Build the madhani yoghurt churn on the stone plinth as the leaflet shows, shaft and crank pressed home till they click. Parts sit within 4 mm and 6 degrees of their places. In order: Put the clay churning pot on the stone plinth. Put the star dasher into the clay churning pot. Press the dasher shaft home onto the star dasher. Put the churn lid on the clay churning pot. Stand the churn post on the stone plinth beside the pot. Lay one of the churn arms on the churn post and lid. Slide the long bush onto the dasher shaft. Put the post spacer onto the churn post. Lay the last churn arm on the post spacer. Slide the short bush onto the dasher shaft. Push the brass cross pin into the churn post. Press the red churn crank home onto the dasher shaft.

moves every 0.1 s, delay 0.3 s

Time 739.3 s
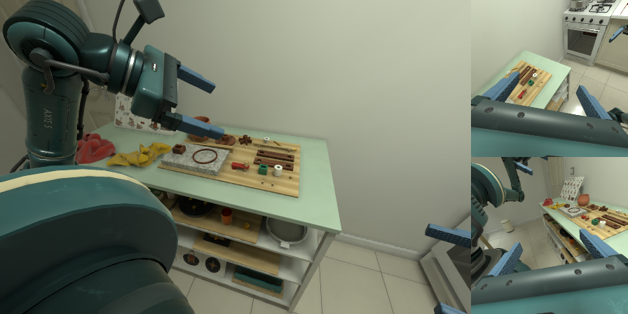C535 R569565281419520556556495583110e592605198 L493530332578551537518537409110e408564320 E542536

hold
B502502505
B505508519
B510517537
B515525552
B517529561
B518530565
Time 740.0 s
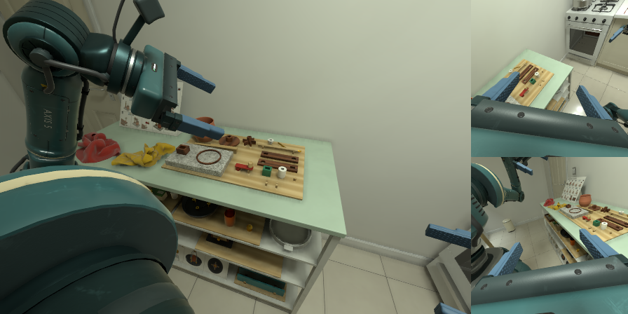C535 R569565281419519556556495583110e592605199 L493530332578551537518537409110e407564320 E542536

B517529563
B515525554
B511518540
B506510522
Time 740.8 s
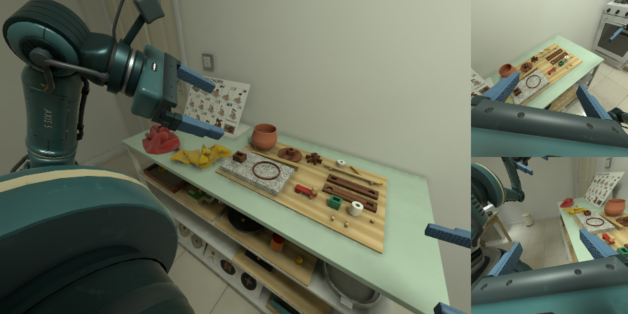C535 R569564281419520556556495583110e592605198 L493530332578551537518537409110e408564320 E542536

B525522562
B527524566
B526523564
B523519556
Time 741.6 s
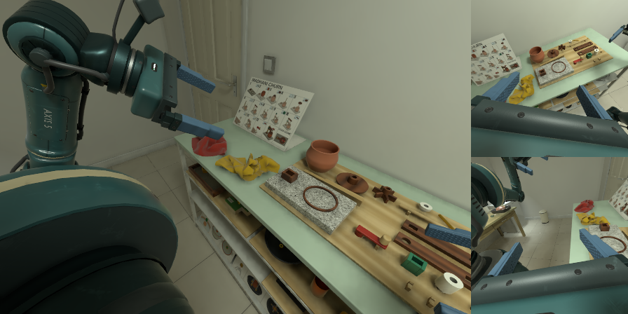C535 R569565281419520556556495583110e592605197 L493530332578551536518537409110e408564319 E542536

B514505529
B523509547
B529512560
B532514566
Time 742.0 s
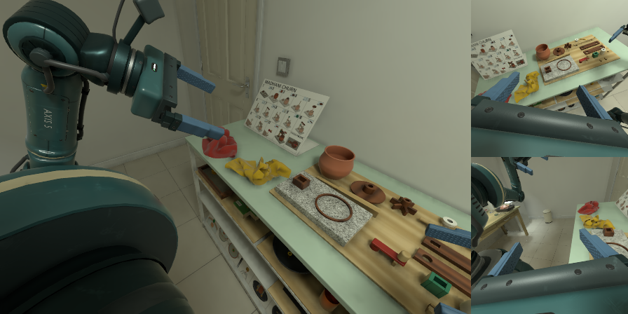C535 R569564281419519556556495583110e592605199 L493530332578551537518537409110e407564321 E542536

B532514566
B529512559
B523509547
B515506531
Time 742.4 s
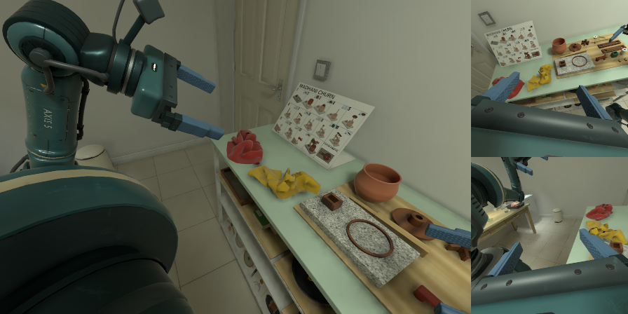C535 R569565281419519556556495583110e592605198 L493530332578551537518537409110e407564320 E542536

B506503514
hold
hold
hold
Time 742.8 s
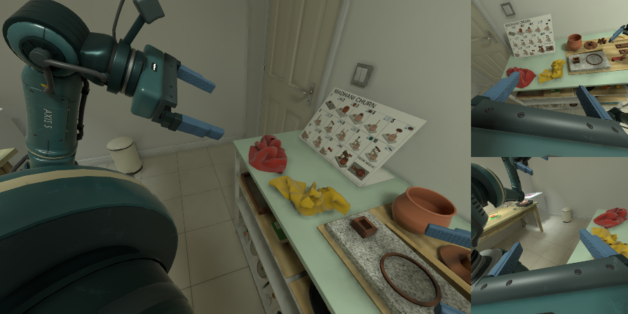C535 R569565281419520556556495583110e592605198 L493530332578551536518537409110e407564319 E542536

hold
hold
hold
E498500
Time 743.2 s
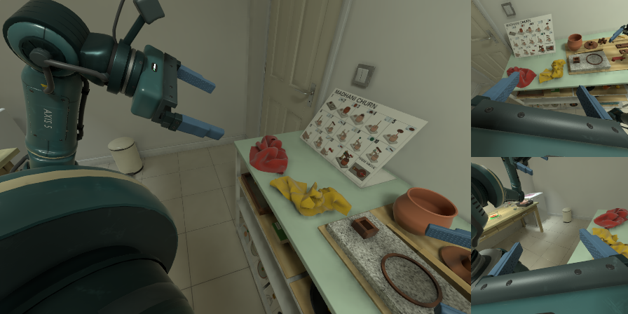C535 R569565281419519556556495583110e592605198 L493530332578551537518537409110e407564320 E542536

E485501
E459502
E427503
E395504
E369505
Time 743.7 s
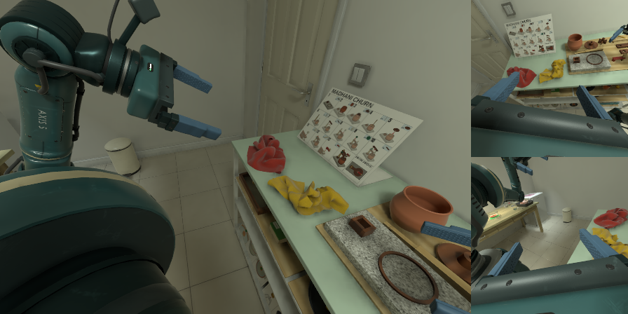C535 R566564285416519551551495586110e594605203 L487530331576551541523537410110e403564314 E539536

E352506
E345506
E350506
E366505
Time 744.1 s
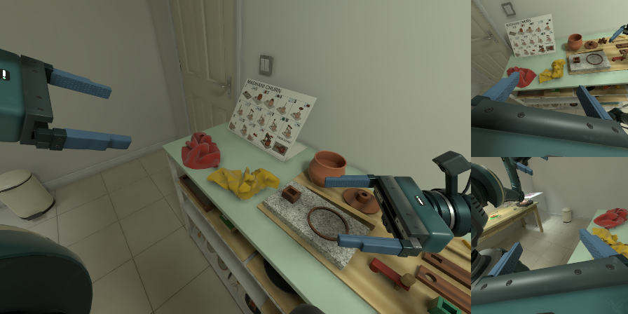C536 R531564308402519505504495600110e595604251 L439529311547551572564537433110e373563256 E510537

E393504
E426503
hold
hold
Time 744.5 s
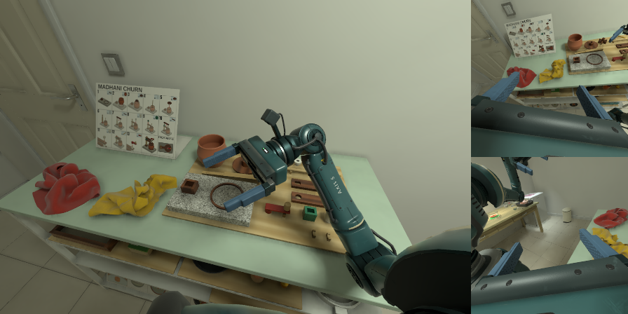C538 R481564311416519449447495585110e566604299 L403529262498551586591537480110e380563179 E476538

hold
hold
hold
hold
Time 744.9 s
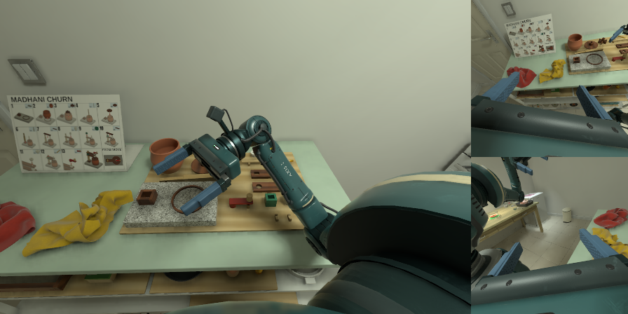C538 R469563307424519438436495576110e556604307 L400529248486551585593537493110e388563163 E468539

hold
R494501512500505497460
R486503526500511494460
R479507542501516491460
R474510553501521489460
R471514559501524487460e489486518
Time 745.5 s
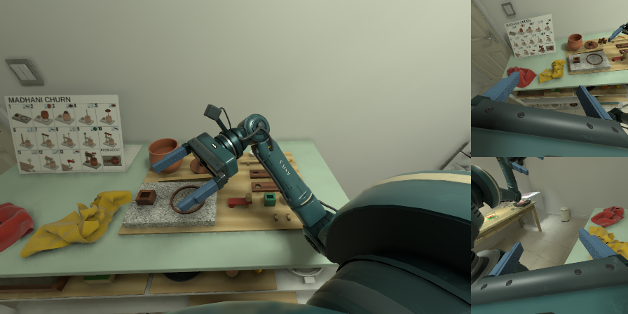C538 R466564312421523443441497581099e555602310 L400529248486551585593537493110e388563163 E468539

R471517561502525487460e485486517
R471520561502525487464e483486516
R472523561501524487500e481486514
R474526559501524487500e478486512
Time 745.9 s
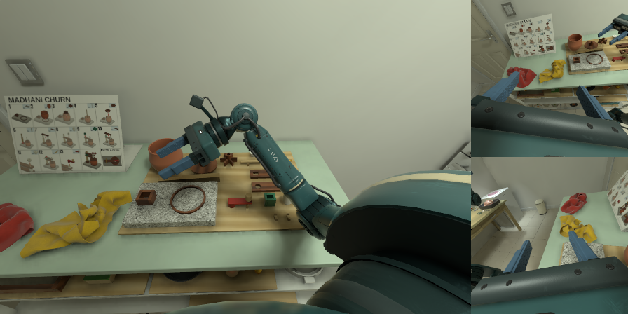C538 R455569336412538471470504595063e551596317 L400529248486551585593537493110e388563163 E468539

R475528558502524487500e476486510
R476529555502523488500e474487509
R479529550501521489500e473487507
R484524538501516491500
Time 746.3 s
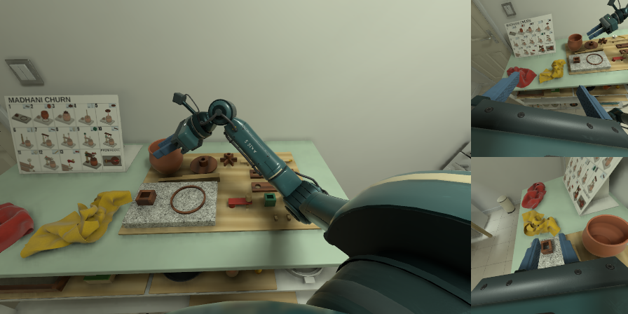C538 R443580361417555502505504600036e541590323 L400529248486551585593537493110e388563163 E468539

R489517525501511494500
R495509513501506497500
hold
hold
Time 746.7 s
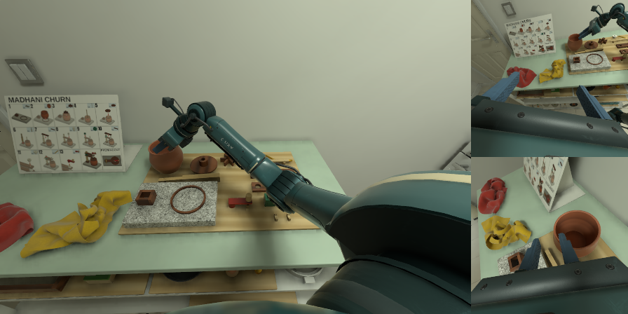C538 R436590378427565521528501596036e532585325 L400529248486551585593537493110e388563163 E468539

hold
R493506501500501500500
R486511503
R482516504501500500500
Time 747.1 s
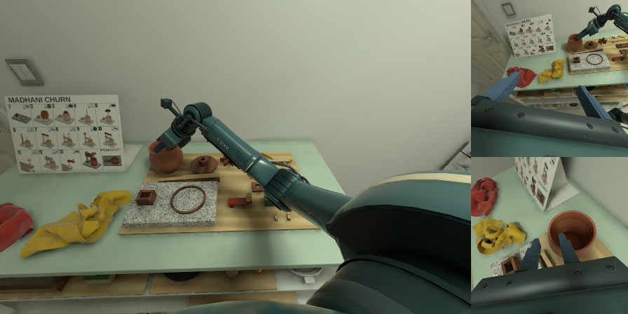C538 R436590379428566523530500595036e531585325 L400529248486551585593537493110e388563163 E468539

R482518505
R486518504
R491514503
R496510501
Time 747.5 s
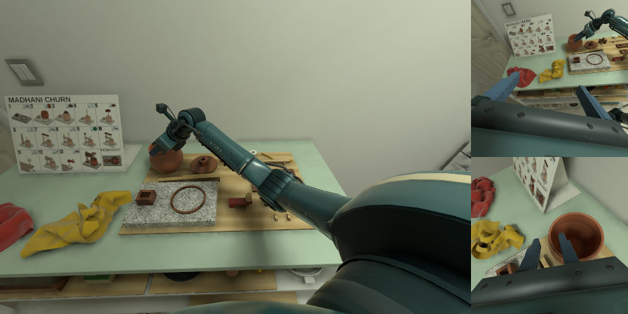C538 R429597381428565524531499595036e526584324 L400529248486551585593537493110e388563163 E468539

R498505501
R499503500
hold
hold
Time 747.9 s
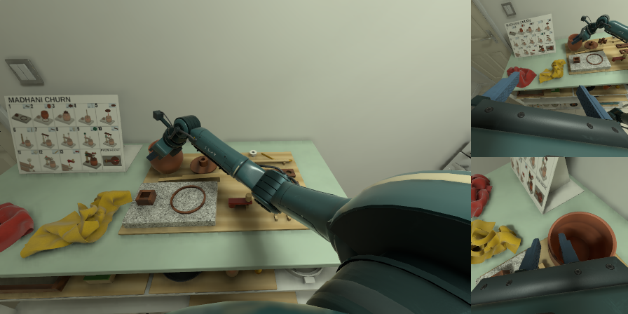C538 R427601382428565524531499595036e524584323 L400529248486551585593537493110e388563163 E468539

R500500500500501500464
hold
R500500500500500500500
hold
